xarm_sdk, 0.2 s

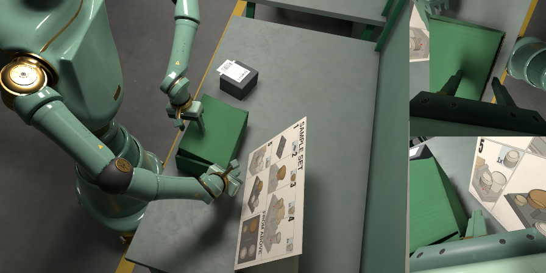R 585 -160 52, 38 67 -64, 87 -50 0, 0. L 416 -54 130, 21 -4 -98, -96 15 -22, 66. Base. Camera 598 -761 1155, -11 55 -83, 99 17 -2
right.set_servo_cartesian([585.4, -159.9, 52.2, -179.6, -50.0, 60.0])
right.set_gripper_position(0)
left.set_servo_cartesian([415.7, -54.2, 129.7, -167.5, -0.1, -99.0])
left.set_gripper_position(510)
base.move(0.0, 0.0, 0.0)

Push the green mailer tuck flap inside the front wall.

right.set_servo_cartesian([585.8, -160.2, 52.1, -179.6, -50.0, 59.9])
left.set_servo_cartesian([412.6, -54.3, 114.5, -174.8, -0.4, -99.0])
left.set_gripper_position(508)
base.move(-0.2, -0.2, 0.0)
